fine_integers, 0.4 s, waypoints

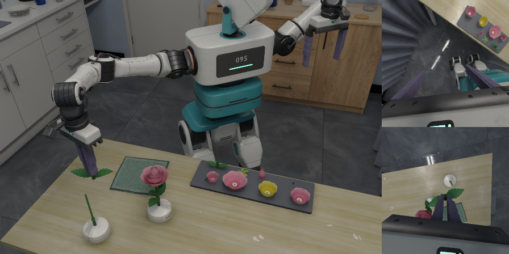R 421 -626 295, 0 2 -100, -85 -52 0, 10. L 271 272 398, 0 0 -100, 0 -100 0, 128. Base. Camera 1239 -588 994, -76 26 -59, 35 94 -4
42149,-62557,29458,-27281,15336,193,1037,27055,27156,39779,31409,12,12,12800,0,0,0

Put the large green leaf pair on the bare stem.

41976,-66765,27855,-27507,15110,-48,766,27048,27173,39773,31415,11,5,12800,-12,6,0
